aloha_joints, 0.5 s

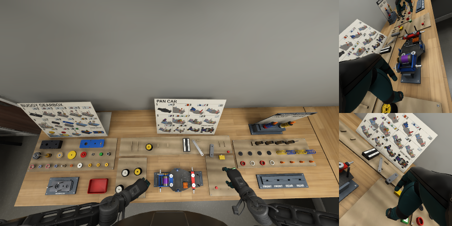R joints -50 88 -41 132 -53 -49 117, 131 -321 110, 0 0 -100, 99 16 0, 32, tips 15 14 124, 15 79 126, 6 44 74, -10 40 66. L joints -18 69 -73 135 -33 -36 51, 81 144 111, 0 0 -100, -58 81 0, 17, tips 15 -24 124, 15 -70 125, 6 -43 74, -10 -40 66. Torso joints 657. Base. Head 0 69. Camera 216 0 887, 36 0 -93, 0 -100 0
[-0.312, 1.209, -1.269, 2.359, -0.570, -0.630, 0.884, 0.18, 0.015, -0.024, 0.124, 0.015, -0.070, 0.125, 0.006, -0.043, 0.074, -0.010, -0.040, 0.066, -0.875, 1.530, -0.713, 2.298, -0.922, -0.853, 2.043, 0.33, 0.015, 0.014, 0.124, 0.015, 0.079, 0.126, 0.006, 0.044, 0.074, -0.010, 0.040, 0.066, 0.657, 0.000, 0.000, 0.000, -0.002, 1.201]

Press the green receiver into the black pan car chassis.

[-0.311, 1.206, -1.270, 2.355, -0.568, -0.629, 0.883, 0.18, 0.015, -0.024, 0.124, 0.015, -0.069, 0.125, 0.006, -0.043, 0.074, -0.010, -0.041, 0.065, -0.797, 1.523, -0.709, 1.966, -1.194, -0.601, 2.391, 0.33, 0.015, 0.015, 0.124, 0.015, 0.079, 0.126, 0.006, 0.044, 0.074, -0.010, 0.040, 0.065, 0.658, 0.000, 0.000, 0.000, -0.005, 1.201]
